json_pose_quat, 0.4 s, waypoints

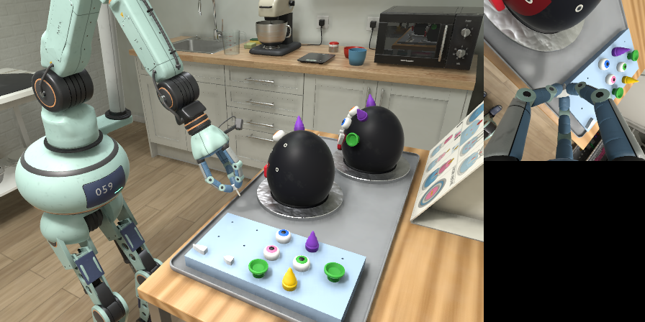R 518 50 101, 53 5 -85, 45 -86 24, 8, tips 0 -12 146, 10 6 146, -11 7 146. Base. Camera 968 -554 561, -51 72 -47, 83 56 -4
{"arm": {"position": [0.518, 0.050, 0.101], "rotation": [0.052, 0.925, 0.260, 0.273], "gripper": 0.008, "thumb": [0.000, -0.012, 0.146], "index": [0.010, 0.006, 0.146], "middle": [-0.011, 0.007, 0.146]}, "base": [0.000, 0.000, 0.000]}

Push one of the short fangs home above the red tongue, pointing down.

{"arm": {"position": [0.491, 0.129, 0.107], "rotation": [0.100, 0.877, 0.229, 0.410], "gripper": 0.012, "thumb": [0.000, 0.009, 0.133], "index": [-0.015, -0.009, 0.126], "middle": [0.015, -0.009, 0.126]}}
